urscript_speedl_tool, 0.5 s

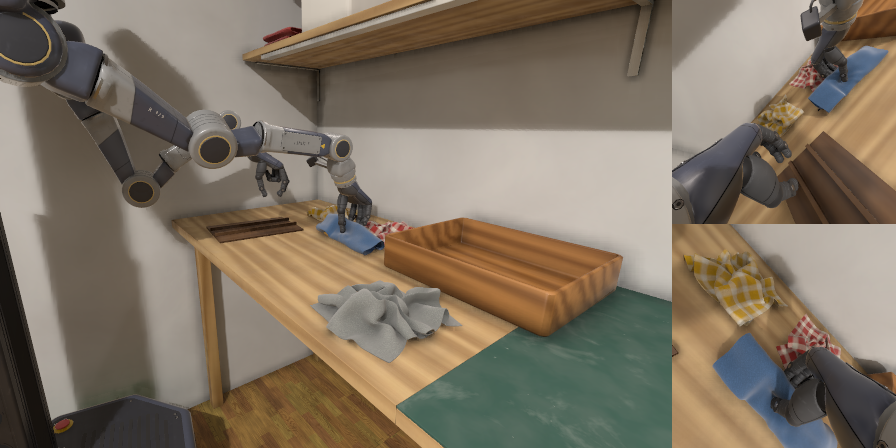R 34 277 961, -14 98 -15, 66 20 72, 10, tips 16 31 125, 22 57 126, 4 55 126, -12 55 121, -28 50 109. L -195 201 1095, 1 100 0, -94 1 -34, 30, tips 15 -24 124, 24 -69 126, 7 -69 125, -10 -40 66, -22 -39 59. Base. Camera 1070, 0 27 96, 100 -1 0

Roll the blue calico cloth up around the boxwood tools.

speedl(in_tool([0.000, 0.000, 0.000, 0.00, 0.00, 0.00]), a=5) # right
rq_move(254) # right
set_thumb([0.000, 0.000, 0.000]) # right
set_index([0.000, 0.000, 0.000]) # right
set_middle([0.000, 0.000, 0.000]) # right
set_ring([0.000, 0.000, 0.000]) # right
set_little([0.000, 0.000, 0.000]) # right
speedl(in_tool([0.000, 0.000, 0.000, 0.00, 0.00, 0.00]), a=5) # left
rq_move(175) # left
set_thumb([0.000, 0.000, 0.000]) # left
set_index([0.000, 0.000, 0.000]) # left
set_middle([0.000, 0.000, 0.000]) # left
set_ring([0.000, 0.000, 0.000]) # left
set_little([0.000, 0.000, 0.000]) # left
set_base([0.000, 0.000, 0.000])
